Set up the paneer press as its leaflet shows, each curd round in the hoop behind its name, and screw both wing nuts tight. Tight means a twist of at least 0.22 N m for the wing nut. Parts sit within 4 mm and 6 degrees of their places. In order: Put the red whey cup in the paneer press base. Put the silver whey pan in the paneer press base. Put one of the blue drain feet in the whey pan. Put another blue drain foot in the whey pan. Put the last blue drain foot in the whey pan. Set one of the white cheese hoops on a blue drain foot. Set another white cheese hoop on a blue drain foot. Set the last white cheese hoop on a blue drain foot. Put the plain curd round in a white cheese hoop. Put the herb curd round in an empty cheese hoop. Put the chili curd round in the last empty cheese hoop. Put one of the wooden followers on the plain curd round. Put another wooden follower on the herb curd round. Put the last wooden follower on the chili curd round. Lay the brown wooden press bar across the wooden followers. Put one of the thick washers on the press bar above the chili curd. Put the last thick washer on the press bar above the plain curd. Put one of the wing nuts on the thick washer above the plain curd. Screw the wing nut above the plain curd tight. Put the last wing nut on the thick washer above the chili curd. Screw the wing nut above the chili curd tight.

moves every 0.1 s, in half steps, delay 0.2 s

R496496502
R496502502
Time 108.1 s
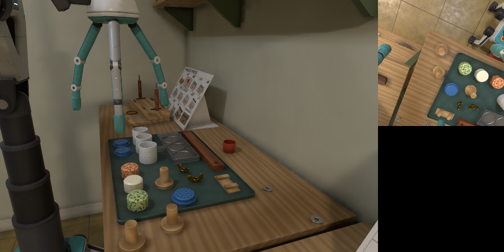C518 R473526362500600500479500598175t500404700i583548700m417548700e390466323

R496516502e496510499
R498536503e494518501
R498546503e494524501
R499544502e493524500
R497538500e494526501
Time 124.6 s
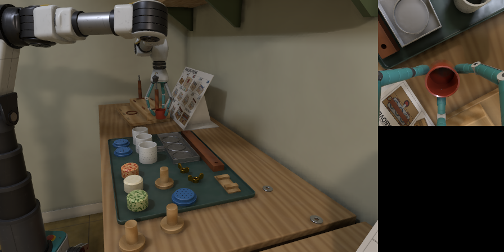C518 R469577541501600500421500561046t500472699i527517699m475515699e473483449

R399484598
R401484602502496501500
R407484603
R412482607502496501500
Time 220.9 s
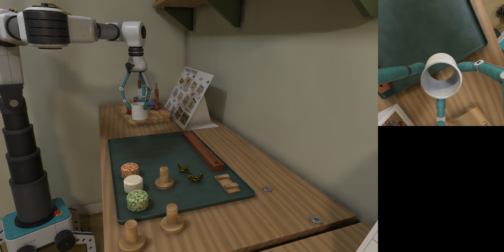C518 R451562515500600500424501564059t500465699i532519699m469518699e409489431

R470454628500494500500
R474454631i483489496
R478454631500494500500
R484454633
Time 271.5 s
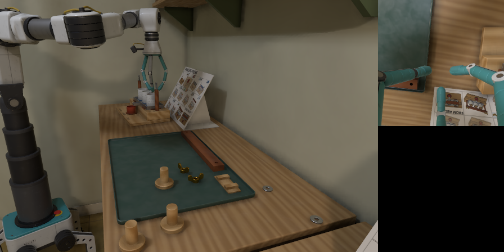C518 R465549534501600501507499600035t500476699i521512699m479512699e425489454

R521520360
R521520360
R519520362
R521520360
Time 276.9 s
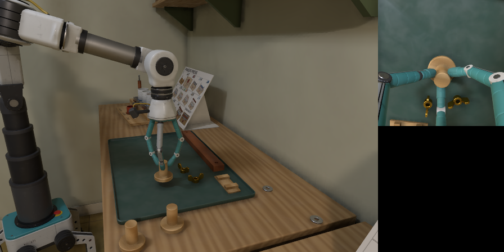C518 R484583425500600500507500600021t500485699i516510699m486508699e394485418

R467456633
R466464635
R466470638
R466472638
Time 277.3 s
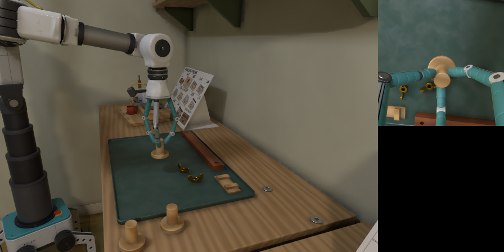C518 R480574444500600499507501600021t500485699i516510699m486508699e392484417

R466474638
R467474636
R467474636
R467474636
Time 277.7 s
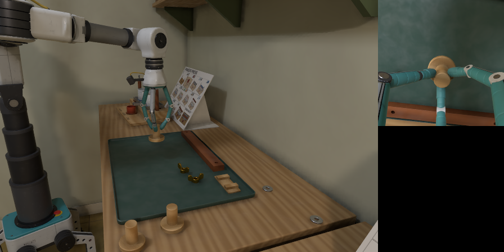C518 R474569467500600499507501600021t500485699i516510699m486508699e396485420

R466474638
R465474637
R465474637
R466474638
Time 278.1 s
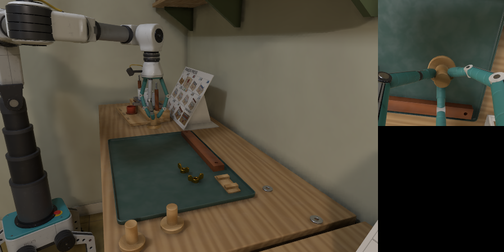C518 R469565491500600499507501600021t500485699i516510699m486508699e404487426

R466474638e564508569
R466472638
R466472635
R465474637t500509497i487491495m513492495
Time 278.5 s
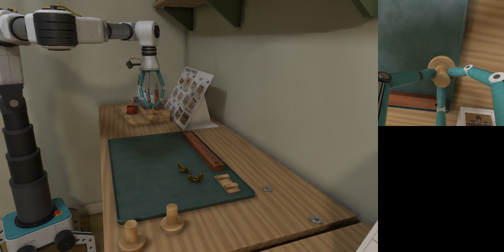C518 R464562514500600499507501600021t500485699i516510699m486508699e414490437

R466474638
R466474638
R467474636e548502605
R466474635e544496612
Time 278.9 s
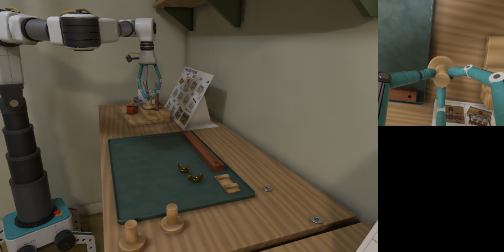C518 R458557537500600499507501600021t500484699i516509699m486508699e424491452

R465472637e538494615
R465474637e532496618
R465474637e525496621
R465474637e519492626
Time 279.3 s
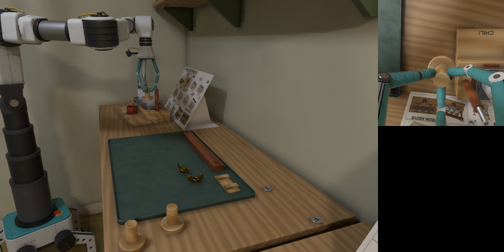C518 R453554560500600499507501600021t500484699i516509699m486508699e432490472

R465474637e511492626
R465474637e504492626
R467472636e497486625
R466474635
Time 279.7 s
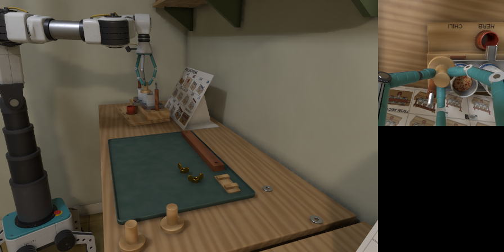C518 R447550583500600499507501600021t500484699i516509699m486508699e436489494

R465476637
R466482638
R466490638
R465506632
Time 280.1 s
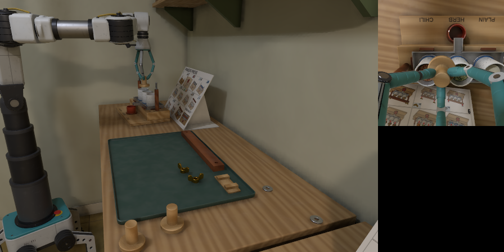C518 R442546606499600499507501600021t500484699i516509699m486508699e435487516

R468526622
R475542595e459514589
R483548559e474518555
R492540526e489514519
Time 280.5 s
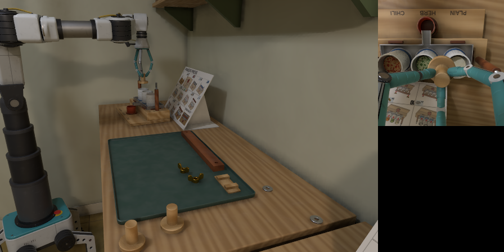C518 R437546629499600499507501600021t500484699i516509699m486508699e427486539

Re498514503
hold
R497500500
hold
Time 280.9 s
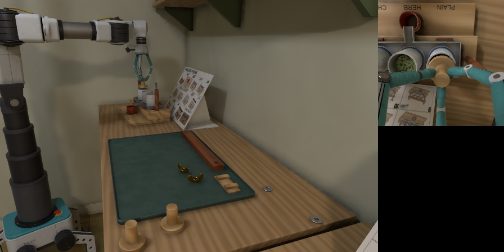C518 R435554636500600499507501600021t500484699i516509699m486508699e424489545

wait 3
R496498499
hold
hold
R497498498
hold
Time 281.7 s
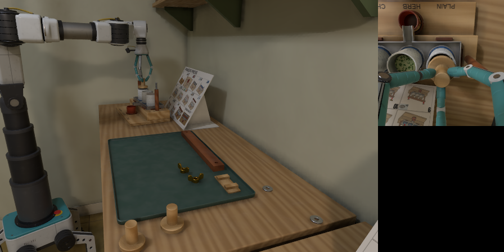C518 R435554636500600500507500600021t500484699i516509699m486508699e424489545

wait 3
R497500500
R497502500
R496504499
R494508501
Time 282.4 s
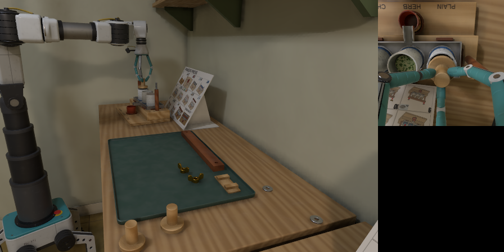C518 R435554636500600500507500600021t500484699i516509699m486508699e424489545

R496510499
R497516500
R497520500
R497520500
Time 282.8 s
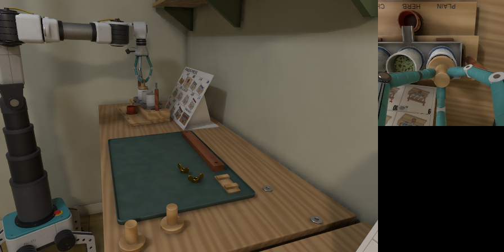C518 R435556636500600500507500600021t500484699i516509699m486508699e424490545

R497516500
R497510500
R496506499t501507498i489493496m509494496
Rt500502500i496498499m503498499
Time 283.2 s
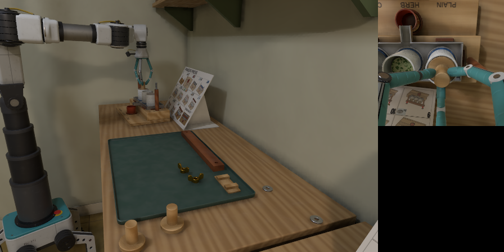C518 R435559636500600500507500600021t500484699i516509699m486508699e424492545

Rt500499500i501500500m499500500
Rt500499500i501501500m499501500
Rt500498500i502501500m499501500
Rt500498500i502501500m498501500
R497498500t500495500i504502500m495503500
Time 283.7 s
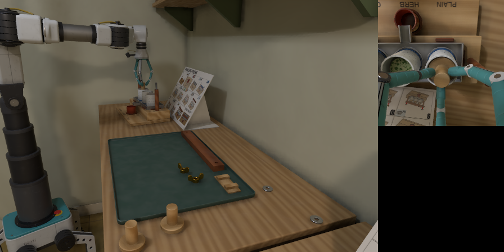C518 R435560636500600500507500600024t500483699i518510699m484509699e424493545

Rt500495500
Rt500496500i501501500
hold
hold
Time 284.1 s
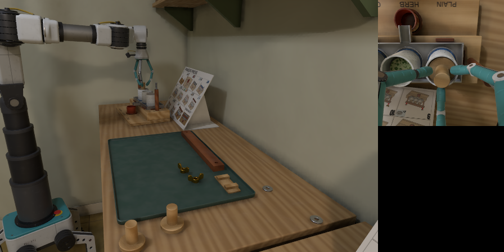C518 R435560636500600500507500600034t500477699i521512699m480512699e424493545

hold
R497482500
R497462493
R502438472
R509424443e527464448
R516430411e538466415
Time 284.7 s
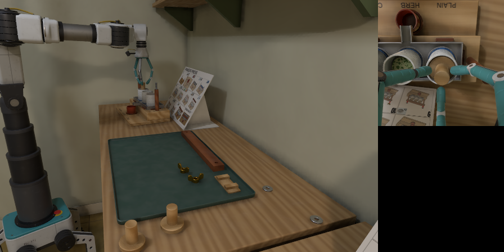C518 R435557636500600500507500600035t500476699i521512699m479512699e424492545

R520448385
R522470371
R523486364
R524498362
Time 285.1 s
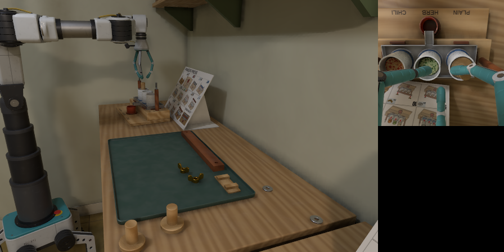C518 R438547621500600500507500600035t500476699i521512699m479512699e430486532

R523506364
R523510364e511508370
R521514366e503506365
R522516369
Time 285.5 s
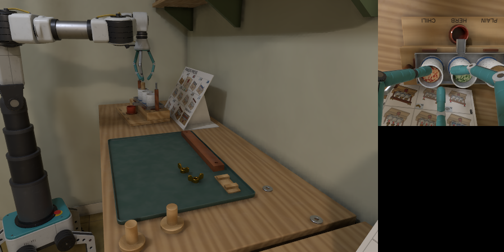C518 R443547598500600500507500600035t500476699i521512699m479512699e436488510

R520522375
R516522401
R510522434
R504514466
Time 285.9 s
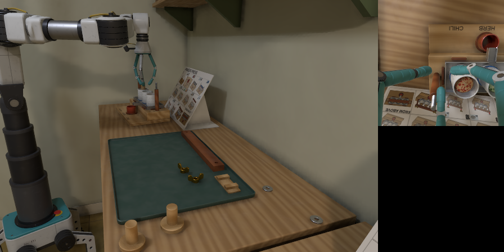C518 R447550576500600500507500600035t500476699i521512699m479512699e436489488

hold
hold
hold
hold
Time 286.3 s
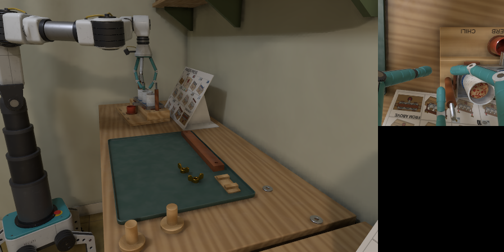C518 R449553569500600500507500600035t500476699i521512699m479512699e434491479

B499497500
B495487500
B489472500
B485457501
B482448501
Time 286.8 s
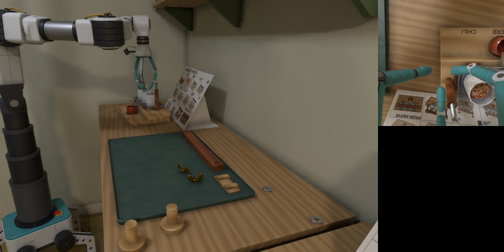C518 R449553568500600499507501600035t500476699i521512699m479512699e435491477

B481446500
B481450500
B484459500
B489472500
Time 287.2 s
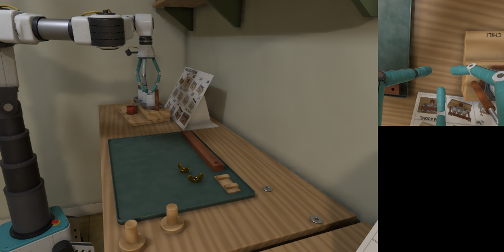C518 R457553546500600500507500600035t500476699i521512699m479512699e442491456

R486494517 B494487500
hold
hold
hold
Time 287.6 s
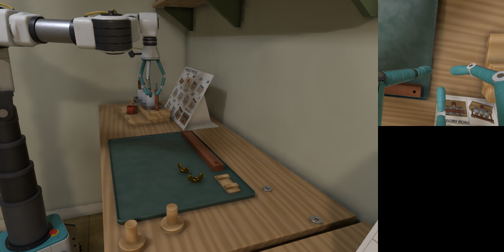C518 R462553531499600501507500600035t500476699i521512699m479512699e447491444

hold
hold
hold
hold
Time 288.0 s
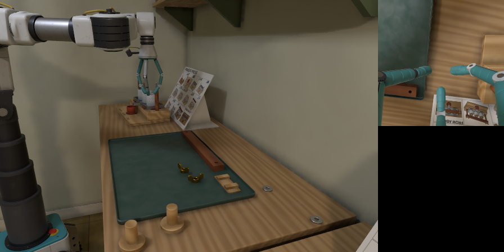C518 R459552535500600499507501600035t500476699i521512699m479512699e446490445

hold
hold
hold
hold
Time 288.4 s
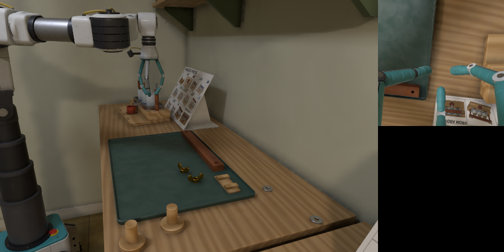C518 R461553533500600500507500600035t500476699i521512699m479512699e446491443

hold
R500500483
R504502463
R512508428
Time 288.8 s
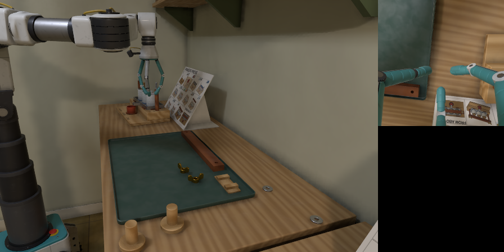C518 R461553533500600500507500600035t500476699i521512699m479512699e446491444

R518512398
R523514374
R523516364
R524516362
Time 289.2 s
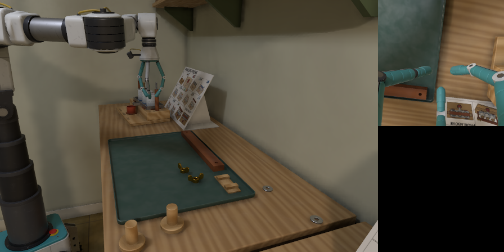C518 R463554524500600500507500600035t500476699i521512699m479512699e444491434

R524516362
R524516362
R525516361
R525516361
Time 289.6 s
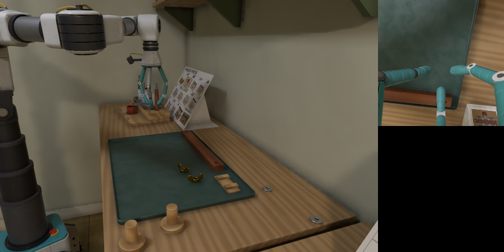C518 R467557501500600500507500600035t500476699i521512699m479512699e435491415

R525516361
R524516362
R524516362
R525516364
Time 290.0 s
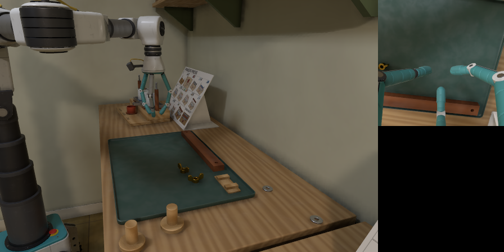C518 R472561477500600500507500600035t500476699i521512699m479512699e424489399

R527516362
R527516362
R525516361e446492459
R524516362e449494464
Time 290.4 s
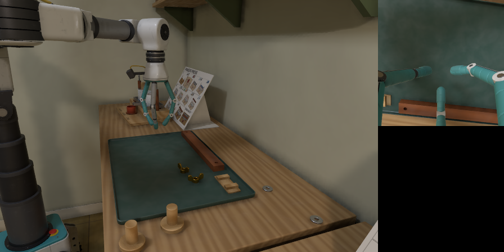C518 R477564454500600500507500600035t500476699i521512699m479512699e413486388

R524516362e455496470
R524516362e465494477
R524518362e473496483
R524518362
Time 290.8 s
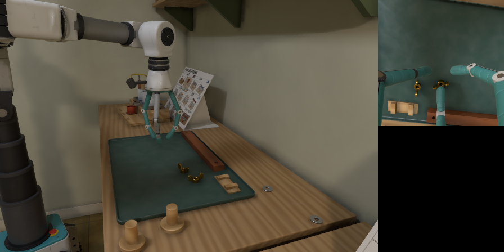C518 R482567430500600500507500600035t500476699i521512699m479512699e404484382

R524518362
R525520361
R524524362
R524532370
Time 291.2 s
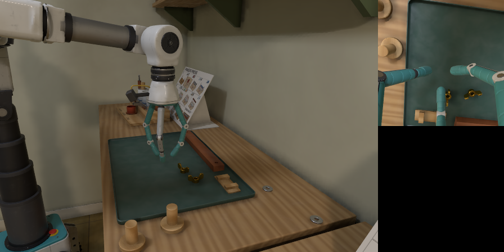C518 R487571407499600500507500600035t500476699i521512699m479512699e400484379

R521538380
R516540411
R508538444
R502526477
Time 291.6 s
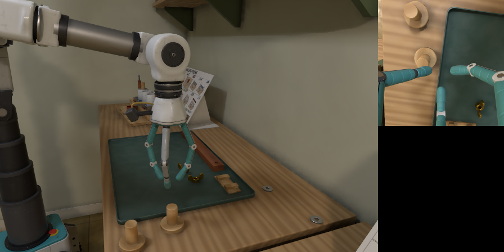C518 R492576384499600500507500600035t500476699i521512699m479512699e401484380

hold
hold
hold
hold
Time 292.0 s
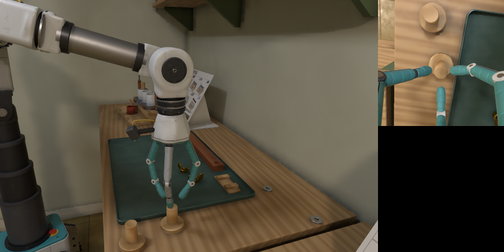C518 R493582377500600500507500600035t500476699i521512699m479512699e403484381

hold
hold
R499496502
hold
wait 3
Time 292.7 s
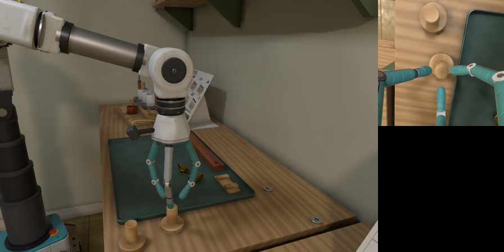C518 R494582377500600500507500600035t500476699i521512699m479512699e403484381

R496502502
R495510504
R493524503
R494532501
R496532502
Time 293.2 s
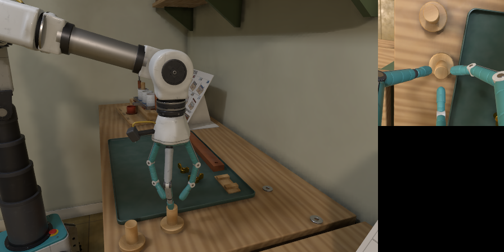C518 R494583377500600500507500600035t500476699i521512699m479512699e403484381

R496526502
R498518503501500498500
R496510502t500502500i499499500m502499500
R496506499t500504500i497498500m504498500
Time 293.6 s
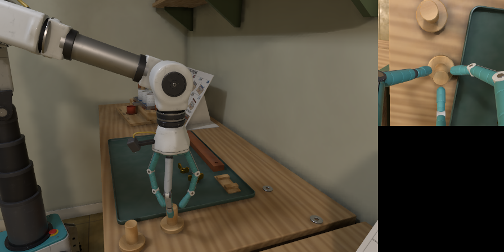C518 R493589377500600500507500600035t500476699i521512699m479512699e405485382

hold
R497500500t500504500i497498500m504498500
Rt500504500i497498500m504498500
Rt500504500i497498500m504498500
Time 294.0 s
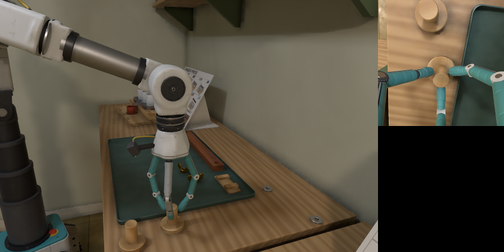C518 R493590377500600500507500600028t500480699i518511699m483510699e405485382

R496496502t500499500i497498500m504497500
Rt500502499i497498499m503498499
Rt500507498i492496497m508495497
Rt500512496i487493495m513493494
hold
R496488502t500510497
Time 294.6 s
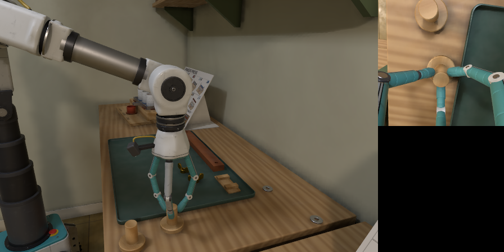C518 R494590377500600500507500600022t500483699i516509699m486508699e405485382

R496470502i488492495
R495448507e496506495
R492430514
R491424540
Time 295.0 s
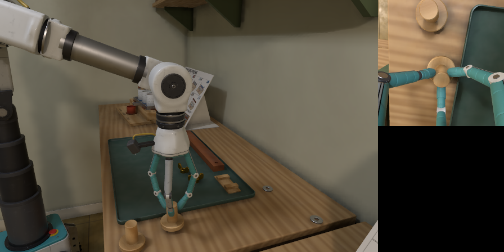C518 R494588377500600500507500600021t500484699i515509699m486508699e404485382

R487428577
R485442612
R482454632
R481466638
